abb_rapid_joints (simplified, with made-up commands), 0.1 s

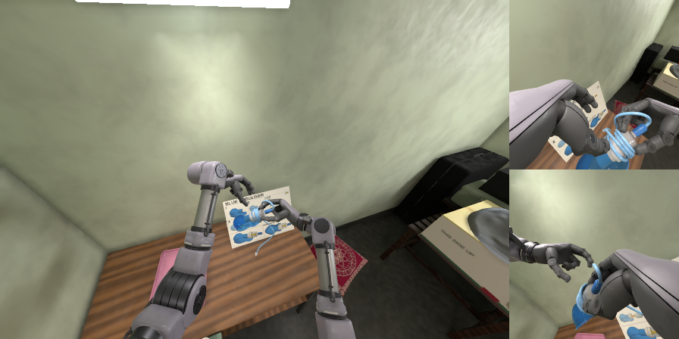R joints 34 -7 78 63 -66 14, 650 16 473, -14 95 -27, 98 18 12, 28, tips 14 24 125, 22 66 125, 5 68 125, -12 43 56, -28 40 51. L joints 56 -6 65 28 -91 19, 695 81 505, -24 -58 -78, -97 16 18, 60, tips 15 -9 124, 24 -85 126, 5 -84 125, -11 -40 66, -27 -38 60. Torso joints 704. Base. Head 6 40. Camera 245 9 1028, 76 8 -64, 10 -99 0
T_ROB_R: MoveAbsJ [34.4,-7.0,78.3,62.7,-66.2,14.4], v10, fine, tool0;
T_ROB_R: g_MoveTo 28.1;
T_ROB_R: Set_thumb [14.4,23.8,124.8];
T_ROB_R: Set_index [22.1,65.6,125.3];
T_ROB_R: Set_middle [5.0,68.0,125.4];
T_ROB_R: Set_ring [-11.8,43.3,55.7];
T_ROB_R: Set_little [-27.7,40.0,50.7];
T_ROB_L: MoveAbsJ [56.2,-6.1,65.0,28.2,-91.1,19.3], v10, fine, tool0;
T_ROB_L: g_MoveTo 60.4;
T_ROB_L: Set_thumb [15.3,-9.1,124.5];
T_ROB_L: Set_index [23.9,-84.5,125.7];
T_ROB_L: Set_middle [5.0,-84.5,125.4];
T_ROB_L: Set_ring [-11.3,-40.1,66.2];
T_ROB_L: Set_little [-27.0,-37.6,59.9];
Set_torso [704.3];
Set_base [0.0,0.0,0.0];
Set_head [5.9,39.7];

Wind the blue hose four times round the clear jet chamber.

T_ROB_R: MoveAbsJ [35.2,-5.0,72.4,74.8,-69.2,7.6], v500, fine, tool0;
T_ROB_R: g_MoveTo 13.1;
T_ROB_R: Set_thumb [17.4,50.7,116.8];
T_ROB_R: Set_index [21.1,53.6,122.3];
T_ROB_R: Set_middle [5.0,55.0,121.4];
T_ROB_R: Set_ring [-11.6,43.3,55.6];
T_ROB_R: Set_little [-27.4,39.7,51.4];
T_ROB_L: MoveAbsJ [52.6,-0.9,61.4,41.8,-83.2,16.3], v600, fine, tool0;
T_ROB_L: Set_thumb [15.1,-9.9,124.5];
T_ROB_L: Set_index [23.7,-84.3,125.7];
T_ROB_L: Set_middle [5.0,-84.3,125.4];
T_ROB_L: Set_ring [-11.5,-40.1,66.3];
T_ROB_L: Set_little [-27.3,-37.5,60.0];
Set_base [0.1,0.1,0.0];
Set_head [5.8,39.8];
